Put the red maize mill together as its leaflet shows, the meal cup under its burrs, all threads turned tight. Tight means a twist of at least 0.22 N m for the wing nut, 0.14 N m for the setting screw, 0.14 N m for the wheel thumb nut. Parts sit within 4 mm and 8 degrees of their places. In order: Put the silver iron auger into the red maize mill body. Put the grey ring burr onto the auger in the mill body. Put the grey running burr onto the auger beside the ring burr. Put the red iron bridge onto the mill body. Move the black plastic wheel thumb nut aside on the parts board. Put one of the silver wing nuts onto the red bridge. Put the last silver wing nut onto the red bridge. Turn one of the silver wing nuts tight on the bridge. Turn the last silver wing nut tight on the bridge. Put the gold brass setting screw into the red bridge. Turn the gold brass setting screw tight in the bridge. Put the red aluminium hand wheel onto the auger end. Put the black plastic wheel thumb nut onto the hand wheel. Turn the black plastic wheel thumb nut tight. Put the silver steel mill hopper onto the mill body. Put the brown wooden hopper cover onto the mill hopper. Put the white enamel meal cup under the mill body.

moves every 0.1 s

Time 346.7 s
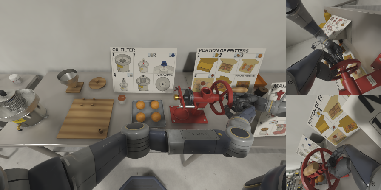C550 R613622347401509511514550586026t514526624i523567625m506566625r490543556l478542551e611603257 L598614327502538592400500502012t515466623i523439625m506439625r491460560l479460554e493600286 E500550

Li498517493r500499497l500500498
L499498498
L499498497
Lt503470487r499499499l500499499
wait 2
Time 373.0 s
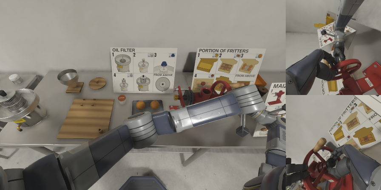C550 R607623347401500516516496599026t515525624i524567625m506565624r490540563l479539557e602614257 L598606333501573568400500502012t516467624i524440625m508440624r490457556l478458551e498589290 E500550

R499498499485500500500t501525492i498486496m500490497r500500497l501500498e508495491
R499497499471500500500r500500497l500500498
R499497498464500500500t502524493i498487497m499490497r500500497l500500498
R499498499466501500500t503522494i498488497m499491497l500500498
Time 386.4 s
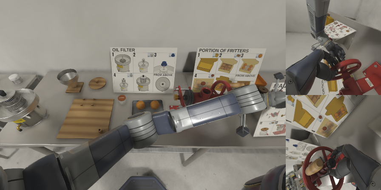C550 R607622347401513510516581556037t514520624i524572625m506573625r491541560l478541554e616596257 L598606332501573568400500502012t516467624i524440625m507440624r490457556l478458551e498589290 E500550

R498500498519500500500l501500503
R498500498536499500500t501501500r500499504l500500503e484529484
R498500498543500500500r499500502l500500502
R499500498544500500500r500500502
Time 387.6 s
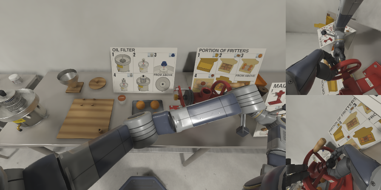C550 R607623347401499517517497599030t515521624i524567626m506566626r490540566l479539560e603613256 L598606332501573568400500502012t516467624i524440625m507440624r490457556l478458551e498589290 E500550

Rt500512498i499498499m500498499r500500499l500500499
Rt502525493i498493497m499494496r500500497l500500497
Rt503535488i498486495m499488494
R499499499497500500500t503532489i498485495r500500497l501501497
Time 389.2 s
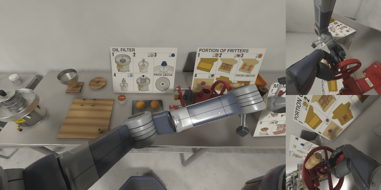C550 R607623347401510512516570569026t513525624i524566625m506566624r490542556l478542551e614601254 L598606333501573568400500502012t516467624i524440625m507440624r490457556l478458551e498589290 E500550

hold
hold
R499498500477499500500t507531489i498485495
R499497500458500500500t507532488i497484495e515458536
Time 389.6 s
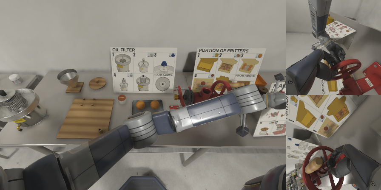C550 R607623347401512509515585551026t514525624i524567625m506566624r490543556l478542551e615597257 L598606333501573568400500502012t515467624i523440625m506439625r490457556l478458551e498589290 E500550

R499497500469501499500
hold
Lt503474489m499513494
R499498499500500500500
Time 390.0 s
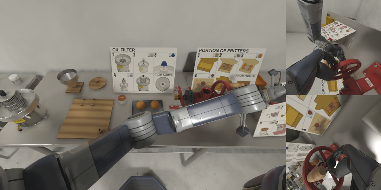C550 R607622347401514507515593535026t514526624i523567625m506566625r490543556l478542551e618589263 L598606333501573568400500502012t515467624i523440625m506439625r490457556l478458551e498589290 E500550

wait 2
Rt505525492i499487496m500490496
Rt502509498i500496499m500496499
Rt500499500i500501500m500501500
Rt500498500i499502500m500502500
Rt500497500i499503500m500503500
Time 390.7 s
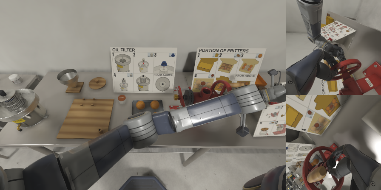C550 R607622347401514507515593534030t514523624i524569626m506568625r490543556l478542551e618589263 L598606332501573568400500502012t515467624i523440625m506439625r490457556l478458551e498589290 E500550

Rt501497500i500504500m500504500
Ri500503500
Rt500498500i500501500r500499501l500500501
R498499498504499500500t500499500r500498504l501498503
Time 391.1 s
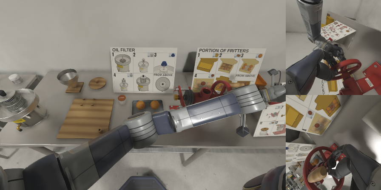C550 R607622347401514507515593535037t515521624i523573626m506572625r490543556l478542551e618589263 L598606332501573568400500502012t515467624i523440625m506439625r490457556l478458551e498589290 E500550

R498500497523499500500t501500500r500499503l501497504
R499501497544500500500t500501500r500499506l501498505
R500501497553501500500t500501500l500499504e478545471
R499500498555501499500l500500503
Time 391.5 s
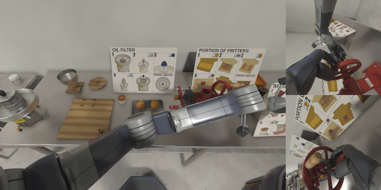C550 R607623347401508513515561578036t515521624i523572625m506572625r490541562l479539557e612603253 L598606332501573568400500502012t515467624i523440625m506439625r490457556l478458551e498589290 E500550

R498500499555500499500r500500502
R498502499551500499500r500500502l500500502
R498502499532501499500r500500502
R498500499511501500500
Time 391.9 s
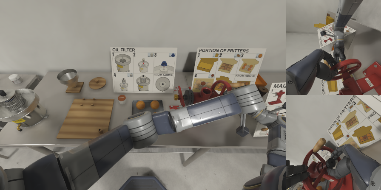C550 R607623347401500516516500599036t515521624i523572625m506572625r490541565l478539559e602614256 L598606332501574568400500502012t515467624i523440625m506439625r490457556l478458551e498589290 E500550

R499498498r500499501
Rt500499500i501496500m500496500
Ri501488500m500489500
Rt501508499i500496499m500497499l501500499
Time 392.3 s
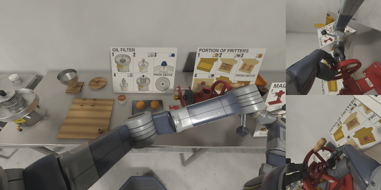C550 R607623347401499517517496599032t515520624i524568626m506567625r490540566l478539560e602614257 L598606332501573568400500502012t515467624i523440625m506439625r490457556l478458551e498589290 E500550

Rt500503500i500498500m500498500l501500500
Rt500503500i499495499m500498499
Rt501514497i498488497m500491497r500501498l500501499
Rt503527492i497482495m500486495r500500497l500500497
Rt504533488i497480493m500484493r500500497l501500497
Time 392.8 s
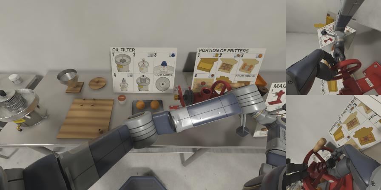C550 R607623348401499517517497599027t515523624i524565626m506564624r490541565l479539559e602614256 L598606332501573568400500502012t515467624i523440625m506439625r490457556l478458551e498589290 E500550

R498498498497500500500t504532489m499486494r500500497l501500497
R498497498477499500500t504532489i497480493m499485494r500500497e511492488
R498497498460500500500r500500497l500500498
R499497498470501500500r500500497l500500498
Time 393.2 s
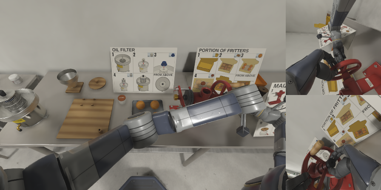C550 R607623347401504515516528595025t513524624i524565626m506563625r490540561l479539555e606611252 L598606332501573568400500502012t515467624i523440625m506439625r490457556l478458551e497589290 E500550

hold
Rt506532488r500501497l500501498
hold
hold
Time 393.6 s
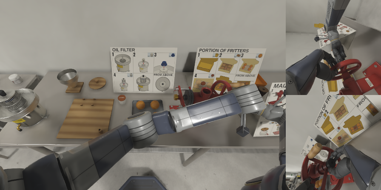C550 R607623347401505516516537592025t513524624i524565626m506563625r490541557l479540552e607610251 L598606332501573568400500502012t515467624i523440625m506439625r490457556l478458551e498589290 E500550

Rt507532488m500485493r499501499l500501499
R498497498488500500500
R498496499466500500500e521472506
R499496499463500500500r500502499l500501499e523467510
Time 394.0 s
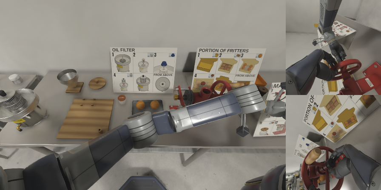C550 R607623347401509513516563576025t513524624i524565626m506563625r490542556l478541551e611605252 L598606332501573568400500502012t515467624i523440625m506439625r490457556l478458551e497589290 E500550

R499497499480500500500
hold
hold
hold
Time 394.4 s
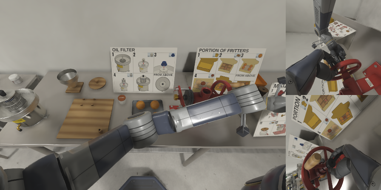C550 R607623347401510512516571569025t513524624i524565626m506563625r490543556l478542551e614600253 L598606332501573568400500502012t515467624i523440625m506439625r490457556l478458551e497589290 E500550

R498497499477500500500t508532489m499484493
R498496499458500500500
R499495500469500499500
hold
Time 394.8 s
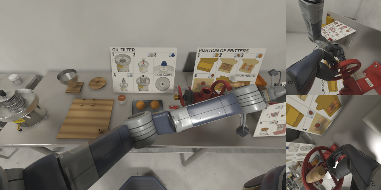C550 R607623347401514507515592536025t514524624i524565626m505563625r490543556l478542550e617590262 L598606332501573568400500502012t515467624i523440625m506439625r490457556l478458551e497589290 E500550

R499497499498500500500
hold
hold
Rt505525493i498484495m500488495
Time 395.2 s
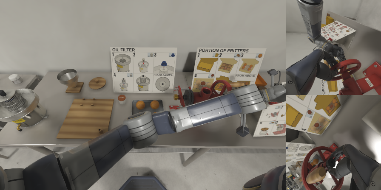C550 R607622347401514507515593534025t515524624i524565626m505563625r490543556l478542550e617590263 L598606332501573568400500502012t515467624i523440625m506439625r490457556l478458551e497589290 E500550

Rt502509499i499495499m500496499
Rt500499500i500501500m500501500
Rt500498500i499502500m500502500
R498498499t500497499i500503499m500502499
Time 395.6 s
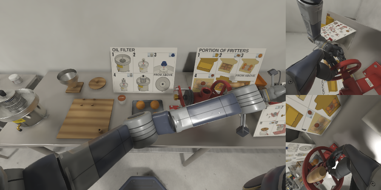C550 R607622347401514507515593535031t514522624i524568626m505567626r490543556l478542550e617589263 L598606332501573568400500502012t515467624i523440625m506439625r490457556l478458551e497589290 E500550

Rt501496499i500503499m500502499
Rt501497500i500506499m501505499r500498504l500498504
Rt500500501i500504500m501506500l500499503
R499499498504500500500i500501500m501505500r500498507l501498505
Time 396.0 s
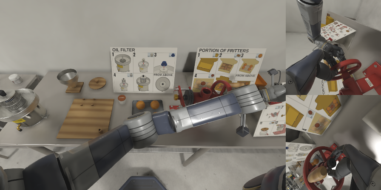C550 R607622347401514507515593535039t515519624i524573625m506572625r490541559l478541553e617589263 L598606332501573568400500502012t515467624i523440625m506439625r490457556l478458551e498589290 E500550

R498501497523500500500t500502500m500501500r500500504l501499502e496520480
R498501497544500500500m500499500r500500504l500500502
R499500497553500500500l500500502
R499501498555500499500r500500502e473540487
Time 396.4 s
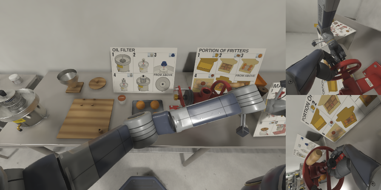C550 R607622347401507513515552584037t515521624i524573625m506573625r490541564l478540557e611604253 L598606333501573568400500502012t515467624i523440625m506439625r490457556l478458551e497589290 E500550

R499502499555501499500r500500502
R499501499551501499500l500500502
R498501499531501500500r500499501
R498500498511501500500l501500501 Lt502474489i498515494m499513493
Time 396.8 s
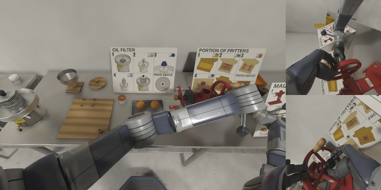C550 R607623347401499517517497599037t515521624i524573625m506573625r490540566l478540559e602613256 L598606332501574568400500502012t515467624i523440625m506439625r490457556l478458551e498589290 E500550

hold
Rt500503500i500496500m500496500l501499501
Rt500511500i500488500m500489500
Rt500511500m500489500
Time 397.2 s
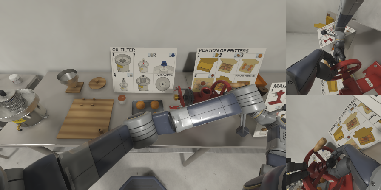C550 R607623347401499517517496598030t515524624i524568626m506568625r490540566l479539560e602614256 L598606332501573568400500502012t515467624i524440625m506439625r490457556l478458551e498589290 E500550

Rt500498500i499499500m500495500
Rt501512497i498493498m500496498r500500499l500501499 Lt502473488m499514493
Rt503526492i497487496m500491495r500500497l500500497
R498498498496499500500t504536487i497482494m499486493
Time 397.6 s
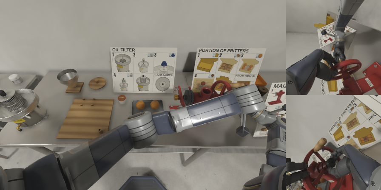C550 R607623347401499517517496598027t515524624i524567626m506565625r490540565l479539559e602614256 L598606332501574568400500502012t514467624i524440625m505439625r490457556l478458551e498589290 E500550

R498497499477499500500t504534487r500500497l501500497e511492490
R499497499461500500500t504534487i498480493m499485493r500500497 Lt503472488i497516493
R499498498471501500500m500485494r500500497l501501498
R499498499489501500500t506534487r500500497l500500498
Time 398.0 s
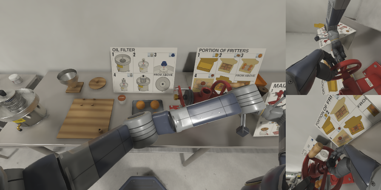C550 R607623347401505516516536592025t512526624i525566626m506565625r490540561l479540555e607610252 L598606333501573568400500502012t514467624i523440625m505439625r490457556l478458551e498589290 E500550

hold
Rt507531488i497483494m500486494r500501497l500500498
R499498499496500500500t508534487i496482494m499485493l500501498
R498497499477500500500r500501498e515481503
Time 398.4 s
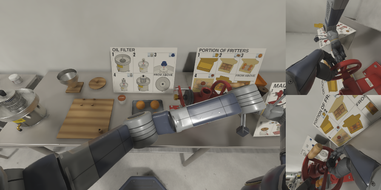C550 R607623347401506515516543589025t513525624i524566626m506565625r490541558l479540552e607609251 L598606333501574568400500502012t514467624i523440625m505439625r490457556l478458551e498589290 E500550

R499496499461500500500r500501498l500501499
R499497499471500500500l500501499
R499498499489500500500
R499498499t509534487r499502499l500501499
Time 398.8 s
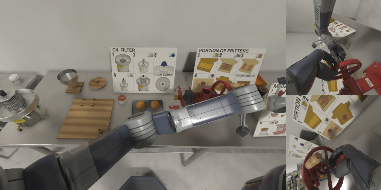C550 R607623347401510512515571569025t511526624i524566626m505565625r490541556l478541551e614601254 L598606333501573568400500502012t514467624i523440625m505439625r490457556l478458551e498589290 E500550

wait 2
Rt506522494i498488497m501491497
Rt501504500i500498500m500498500r500499500
Rt500499500i500501500m500501500
Rt500498500i500503500m499502500
Rt501497499i500504499m500503499
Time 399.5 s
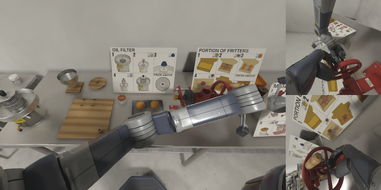C550 R607623347401510512515570569029t511523624i524567626m505567626r490542556l478542551e614600254 L598606332501574568400500502012t514467624i523440625m505440625r490457556l478458551e498589290 E500550

Rt502495499i500506499m500505499r500500502l500499501
Rt503497500i500504500m501505500r500500504l501498503
Rt503500500i500502500m501503500r500499507l501498506
R498499498509500499500l500500504
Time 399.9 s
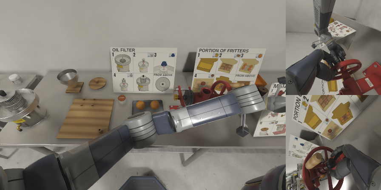C550 R607623347401510512515571569038t513519624i524573625m506572625r490541560l479540554e614600254 L598606332501574568400500502012t514467624i523440625m505439625r490457556l478458551e498589290 E500550

R498500498530500499500i500499500r500500503l500500502
R499500499547500500500r500500502l500500502e476532496
R499501499554500500500r500500502
R499501499546501500500t501501501r500500502
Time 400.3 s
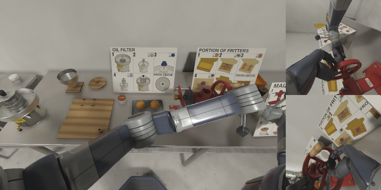C550 R607622347401503515516518597037t514521624i524572625m506572625r490541564l478540558e605612253 L598606333501573568400500502012t514467624i523440625m505440625r490457556l478458551e498589290 E500550

R498501499525501500500l501500501
Rr500499501
Rl500500501
R498499498500500500500i500493500m500494501l500499501
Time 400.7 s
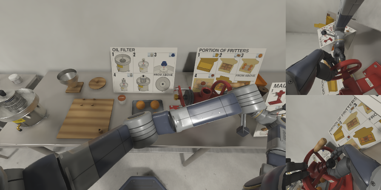C550 R607623347401499516517496599036t515521625i524572625m506572625r490540566l479540558e602613256 L598606332501574568400500502012t514467624i523440625m505439625r490457556l478458551e498589290 E500550

Ri500488500m500489501 Lt504471488i497517493m500515493
Rt500502500i500495500m501492500
Rt501513497i499496498m500499498r500500499l500500499
Rt502526493i498491496m500496496r500500497l501501498
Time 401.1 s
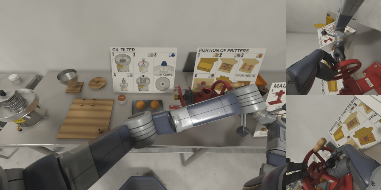C550 R607623347401499517517496599029t515522625i524567626m506565625r490540566l478539559e602614256 L598606332501574568400500502012t514467624i522440625m505440625r490457556l478458551e498589290 E500550

Rt502529491i498488496m499493496l501501497
R499498499494500500500t502526492i498487496m500492496r500500497
R500497499479500500500t503528490i497485495m500490495r500500497l500500498e510492490
R500497499466500500500t504531489i497483495m500489495r500500497l500500498
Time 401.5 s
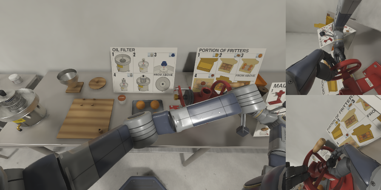C550 R607623347401501516516510598026t512526624i524567625m506566624r490540562l479540556e604613254 L598606333501574568400500502012t514467624i522440625m505440625r490457556l478458551e498589290 E500550

R500497499461501500500t507531489i497484495m499488495r500500497l500500498
R500498499466501500500t510531489r500501497l500501498
R500499499482500499500l500501498
R500499498494500499500
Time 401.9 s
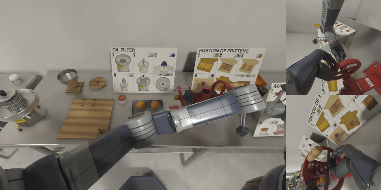C550 R607623347401507514516551584025t509526624i524566625m506566624r490541558l478541553e610606252 L598606333501573568400500502012t514467624i522440625m505440625r490457556l478458551e498589290 E500550

Rt513531488r500501498l500501498e503496500
hold
hold
R500500499t509519495i499491497m500492497
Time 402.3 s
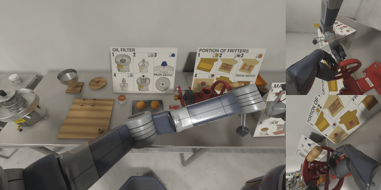C550 R607623347401508514516552584025t510526623i524566625m506566624r490541557l478542551e610606251 L598606333501573568400500502012t514467624i522440625m505440625r490457556l478458551e498589290 E500550

Rt501503500i500498500m500498500r500500501l500500501
Rt499499500i500501500m500501500
Rt500498500i499503500m500503500
Rt500498500i499504500m500504500
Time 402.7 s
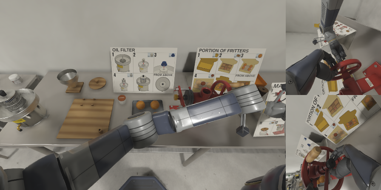C550 R607623347401508514516553584031t509523624i524568625m506568624r490541558l478542552e610606251 L598606333501573568400500502012t514467624i522440625m505440625r490457556l478458551e498589290 E500550

Rt500498500i500504500
Rt500498499i500502500m500501500
R498498498t501498500r500500501l500499501
R498498498507500500500t503499500m500501500r500500502l501498503
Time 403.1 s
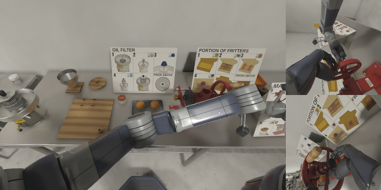C550 R607623347401508514516551584035t509520624i524571625m506570625r490541558l478541553e610606251 L598606332501573568400500502012t514467624i522440625m505440625r490457556l478458551e498589290 E500550

R498499498522500500500t505500500i500501500r500497503l500500503
R498500499534500500500t504501500r500499505l501499505
R498501499538500500500m500501500
R498500499533500500500t502500500r500501503e490506517
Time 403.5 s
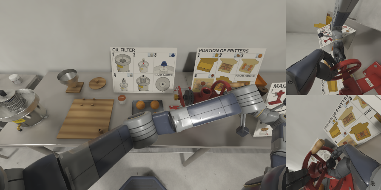C550 R607623347401500516516506598036t514521624i524572625m506572625r490540563l479540558e603613254 L598606333501573568400500502012t514467624i522440625m505440625r490457556l478458551e498589290 E500550

R499499499518500500500t501500500r500500502l500500501
Rr500500502l500500501
hold
R498499498500500499500t500505500i500494500m500494500
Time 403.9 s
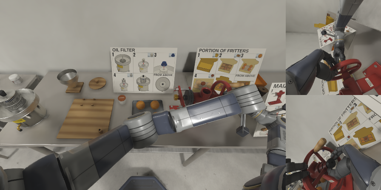C550 R607623347401499516516497599036t515521624i524572625m506572625r490540565l479540559e603613256 L598606332501573568400500502012t514467624i522440625m505440625r490457556l478458551e498589290 E500550

Rt500511500i500489500m500489500 Lt503471488m500515492
Rt500507501i500490500m500490500
Rt501505499i499500499m500501499
Rt502518495i498494497m500497497r500501498l500500498
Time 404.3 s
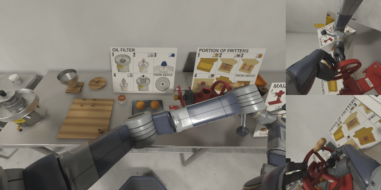C550 R607623347401500516516496599028t514523625i524567626m506566626r490540565l479540559e603613256 L598606332501574568400500502012t514467624i522440625m505440625r490457556l478458551e498589290 E500550

Rt504530488i498488495m499491494r500500497
R499498499494500500500t504531489i498486496m499489495l501500497
R499497499479500500500t504532488i498482495m500486495r500500497
R499497499466501500500t505531489l501501498
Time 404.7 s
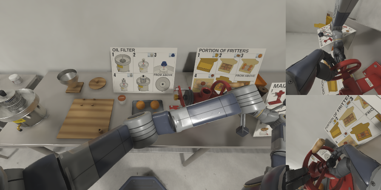C550 R607623347401503515516517597025t511527623i524567625m506566624r491540562l479540556e604612254 L598606333501574568400500502012t514467624i522440625m505440625r490457556l478458551e498589290 E500550

R499497499461501500500t508531488r500500497l500500498e520481490
R499498499467501500500r499500497l500500498
R499499499482501500500t514532488m499485494l500500498
R499499499494500500500t516532488i496485495r500501497l500501498
